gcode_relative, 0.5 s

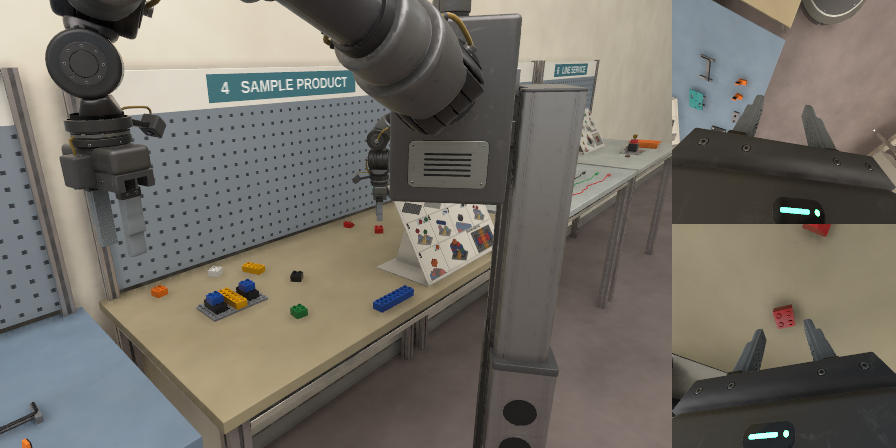R 268 -697 67, 0 0 -100, 19 -98 0, 54. L 440 419 381, 0 0 -100, -93 36 0, 54. Base. Camera 53 870 575, 22 -92 -32, -97 -23 -3

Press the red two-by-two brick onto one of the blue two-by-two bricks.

T1 G91 G1 X-1.4 Y-2.5 Z-4.8
